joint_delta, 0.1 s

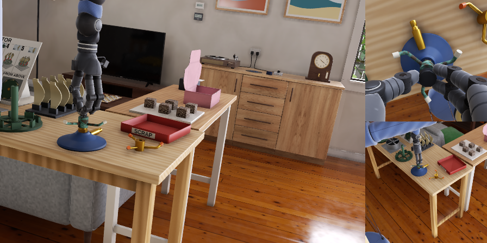R joints 8 103 -38 120 -58 -3 -73, 425 -665 124, 0 0 -100, -99 -12 0, 21, tips 0 -22 175, 15 21 177, -15 21 177. Torso joints 806. Base. Camera -625 -102 431, 70 -67 -26, -66 -74 12

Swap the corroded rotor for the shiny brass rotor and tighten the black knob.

R484504511501505503268485t500510497i500494498m500492498 B500500500
